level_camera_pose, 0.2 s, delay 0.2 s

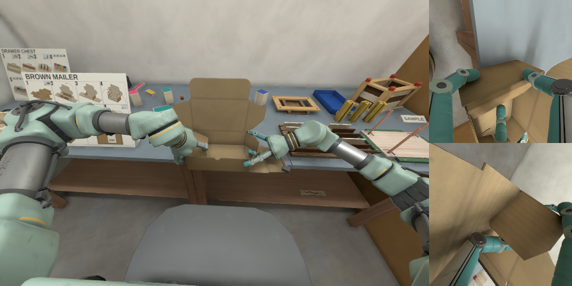R 138 448 378, -84 54 5, -54 -84 2, 130, tips 0 19 127, 79 54 139, -90 51 133. L -91 402 375, 10 85 52, -46 -43 78, 81, tips 0 48 147, 41 -24 147, -44 -24 147. Base. Head 3 45. Camera 465, 0 71 71, 100 0 0
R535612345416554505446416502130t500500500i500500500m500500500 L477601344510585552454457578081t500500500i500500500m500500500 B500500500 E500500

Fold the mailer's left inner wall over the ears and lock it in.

R534615344416554504446416503115t500494504i493499504m506498505 L475604346503584554454453575080m502499500 E499500
